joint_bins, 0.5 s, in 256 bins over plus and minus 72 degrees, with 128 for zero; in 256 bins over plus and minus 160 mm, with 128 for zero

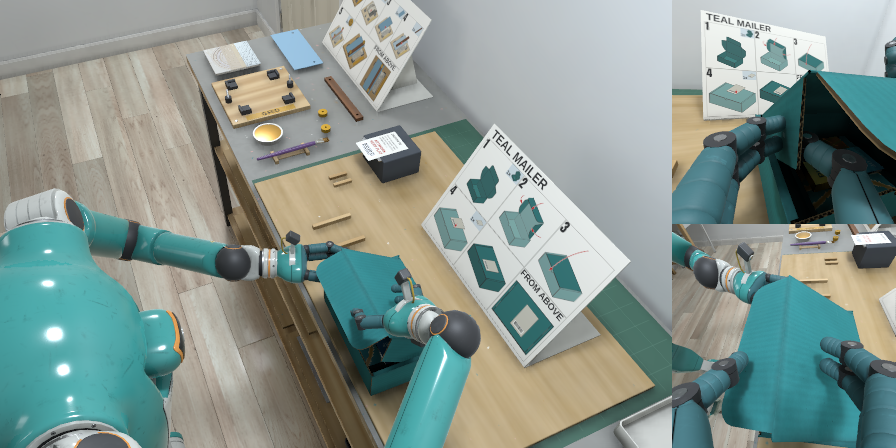R joints 76 50 -41 83 115 -76 38, 532 -54 203, -10 77 -63, 99 9 -4, 70, tips 0 -44 146, 12 43 147, -12 43 146. L joints 27 36 -31 122 -18 -38 147, 547 108 123, 93 -35 -8, -35 -93 7, 0, tips 0 8 145, 12 -6 145, -12 -7 146. Torso joints 458. Base. Camera 211 -592 1091, 27 62 -74, 92 -40 0

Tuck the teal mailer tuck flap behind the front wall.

126 125 127 128 125 131 127 142 128 128 128 128 128 128 128 128 128 128 128 128 128 128 128 128 0 128 128 128 128 128 128 128 128 128 128 128 128 128
